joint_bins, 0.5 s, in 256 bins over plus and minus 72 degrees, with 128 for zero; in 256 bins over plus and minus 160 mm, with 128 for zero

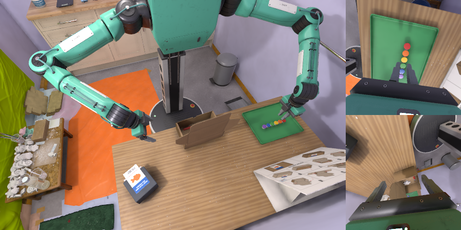R joints 57 72 -74 115 99 -60 -47, 476 -269 184, 0 49 -87, -99 14 8, 100. L joints 71 62 -94 92 79 -70 -58, 573 448 87, 0 0 -100, 100 0 0, 18. Torso joints 784. Base. Camera 874 -264 896, -52 14 -84, 30 95 -3

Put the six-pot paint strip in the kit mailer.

128 128 128 128 128 128 128 232 124 124 127 125 125 132 129 77 128 128 128 128
